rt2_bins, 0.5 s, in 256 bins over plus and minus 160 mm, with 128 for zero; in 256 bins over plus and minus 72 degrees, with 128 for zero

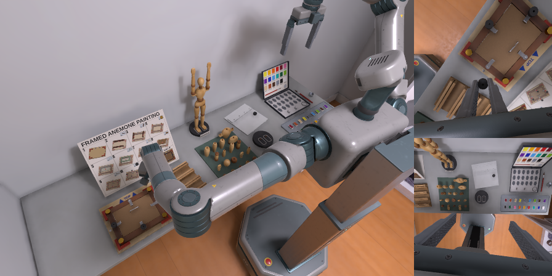R 442 -22 601, 0 0 -100, 0 -100 0, 128. L 331 675 135, 0 -1 -100, 59 81 -1, 22. Base. Camera -229 780 1132, 56 -33 -76, -46 -89 5

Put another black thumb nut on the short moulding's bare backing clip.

0 128 128 128 128 128 128 0 123 140 113 128 128 136 254 128 128 128
